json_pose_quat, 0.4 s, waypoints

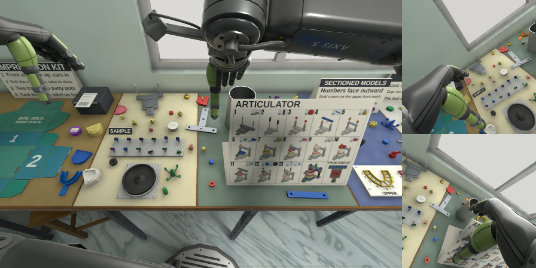R 425 34 304, 0 0 -100, 100 0 0, 96, tips 15 -12 123, 21 106 124, 4 106 125, -13 107 122, -28 104 102. L 364 354 349, 3 -13 -99, -100 -9 -2, 96, tips 15 12 123, 21 -106 124, 4 -106 125, -13 -107 122, -28 -104 102. Base. Camera 98 16 562, 63 11 -77, 17 -98 0
{"right": {"position": [0.425, 0.034, 0.304], "rotation": [0.000, -0.707, -0.707, 0.001], "gripper": 0.096, "thumb": [0.015, -0.012, 0.123], "index": [0.021, 0.106, 0.124], "middle": [0.004, 0.106, 0.125], "ring": [-0.013, 0.107, 0.122], "little": [-0.028, 0.104, 0.102]}, "left": {"position": [0.364, 0.354, 0.349], "rotation": [0.039, 0.736, -0.673, 0.057], "gripper": 0.096, "thumb": [0.015, 0.012, 0.123], "index": [0.021, -0.106, 0.124], "middle": [0.004, -0.106, 0.125], "ring": [-0.013, -0.107, 0.122], "little": [-0.028, -0.104, 0.102]}, "base": [0.000, 0.000, 0.000]}

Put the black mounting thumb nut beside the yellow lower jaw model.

{"right": {"position": [0.426, 0.034, 0.304], "rotation": [0.000, -0.707, -0.707, 0.000]}, "left": {"position": [0.367, 0.361, 0.341], "rotation": [0.066, 0.730, -0.674, 0.090]}}
